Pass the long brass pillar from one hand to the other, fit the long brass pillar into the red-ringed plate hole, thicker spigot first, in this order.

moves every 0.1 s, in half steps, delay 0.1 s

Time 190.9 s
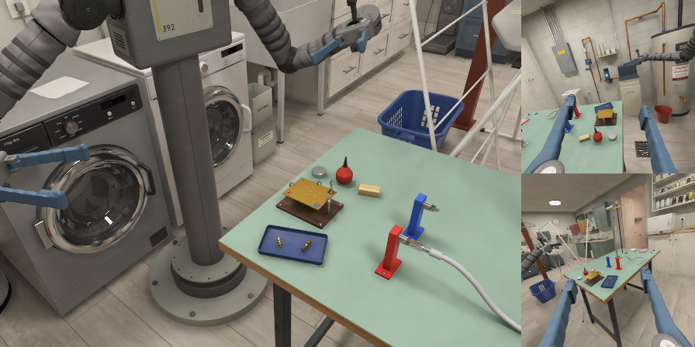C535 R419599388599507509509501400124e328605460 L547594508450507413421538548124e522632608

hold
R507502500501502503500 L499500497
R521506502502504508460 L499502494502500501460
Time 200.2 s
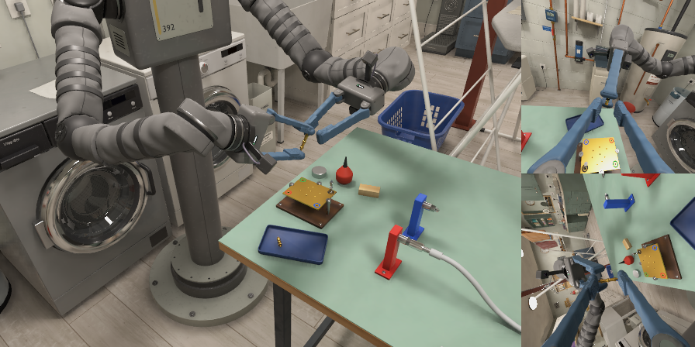C535 R519610426574544552463590476038e402606432 L524608429424528441438494578024e540614540

hold
L497502498500500500490
L493504493
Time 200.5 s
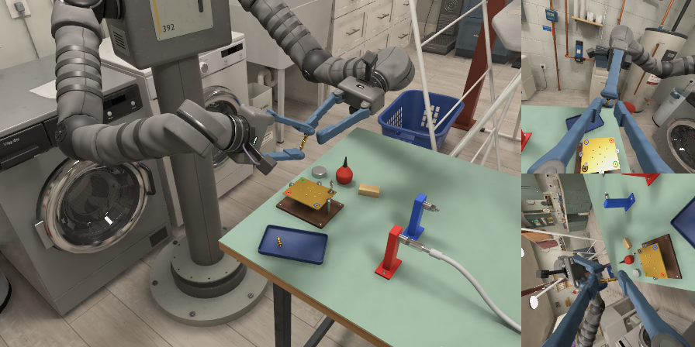C535 R519610426574544552463590477038e402606432 L524608429424529441438494578024e540614540

L486508488
L484510484
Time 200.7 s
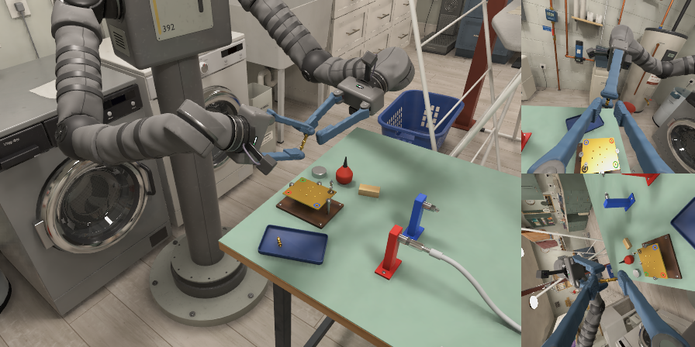C535 R519610426574544552463590477038e402606432 L523608429424529441438494578024e539614540

L482510483e482508488
L480510484
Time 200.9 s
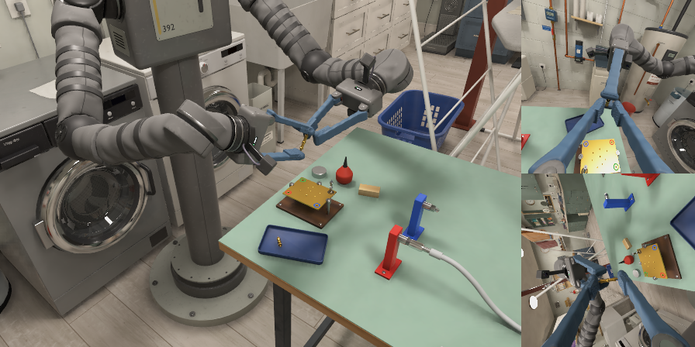C535 R519610425574543552463590477038e402606432 L522609428424529441438494578014e538614539

R502500504 L483506486
L490504491
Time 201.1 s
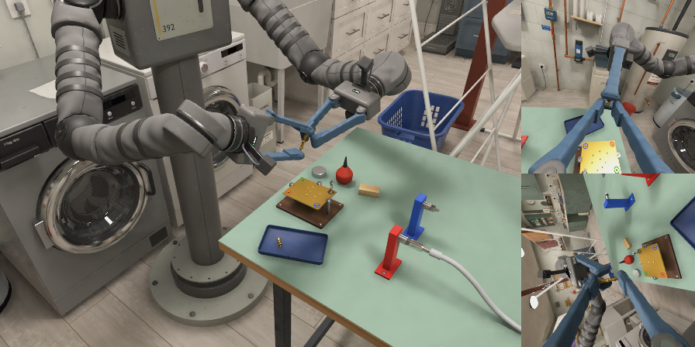C535 R519610426573544552463590477038e402606432 L520610426424528442438494578014e537615538

hold
hold
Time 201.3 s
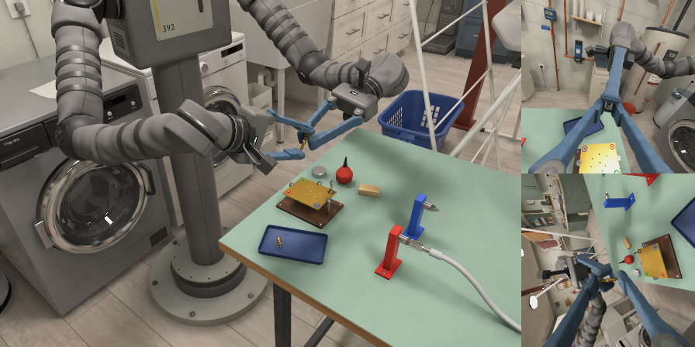C535 R519610426574544552463590477038e402606432 L519610426424528441438494578014e536615537

L498500499
L498500499498500499485
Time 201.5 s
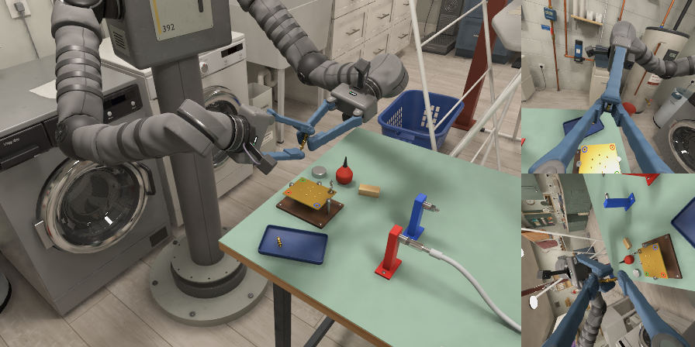C535 R519610426574544552463590477038e402606432 L519610425424529441438494578014e536615537

hold
L500500500
